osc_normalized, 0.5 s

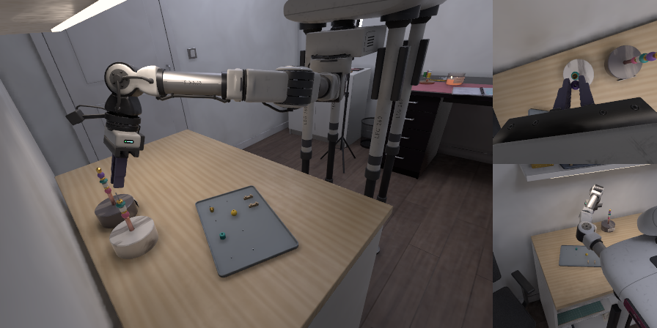R 958 -141 190, 39 -4 -92, -11 -99 -1, 16. Base. Camera 1066 414 458, -60 -64 -48, -69 71 -9

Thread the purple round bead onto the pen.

[0.075, 0.000, -0.046, 0.000, 0.000, 0.000, 0.99, 0.000, 0.000, 0.000]
